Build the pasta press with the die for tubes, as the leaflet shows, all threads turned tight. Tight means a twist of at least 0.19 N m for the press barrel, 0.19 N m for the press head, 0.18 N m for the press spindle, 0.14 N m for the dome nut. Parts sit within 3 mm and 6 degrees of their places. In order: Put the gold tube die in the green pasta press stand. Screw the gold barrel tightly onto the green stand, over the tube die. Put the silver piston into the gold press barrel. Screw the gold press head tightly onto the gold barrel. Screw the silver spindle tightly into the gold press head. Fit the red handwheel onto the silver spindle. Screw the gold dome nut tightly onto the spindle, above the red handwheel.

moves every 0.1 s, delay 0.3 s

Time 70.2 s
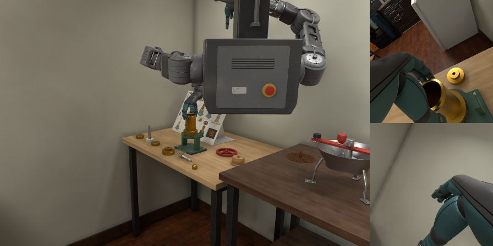C514 R557466662501585553520448583096t515488623i521606624m504606625r487607622e636473606 L507592647500600499558500581066t515494625i523413626m507413626r490460566e459513616

L499500500500449500500
L499500499500449499500
L499500499500449499500
L500500499500449500500
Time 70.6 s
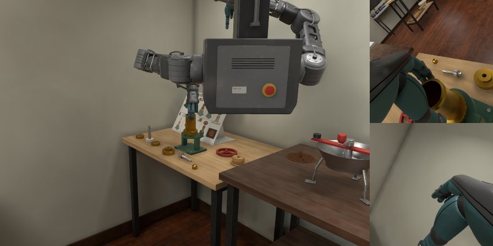C514 R557466662501585553520448583096t515488623i521606624m504606625r487607622e636473606 L507592647500600500485500599066t515494625i523413626m507413626r490460566e451516611

L500500500500449500500
L500500500500449500500
L500500499501450499500
L500500499501452499500e480493468
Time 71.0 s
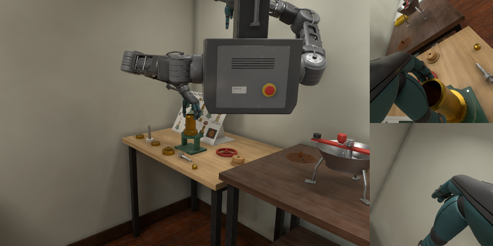C514 R557466662501585553520448583096t515488623i521606624m504606625r487607622e636473606 L507592647500600500420500561066t515494625i523413626m507413626r490460566e437518599

L500500499500459499500
L501500499500465500500
L501501499500468500500
L501500500500479499500
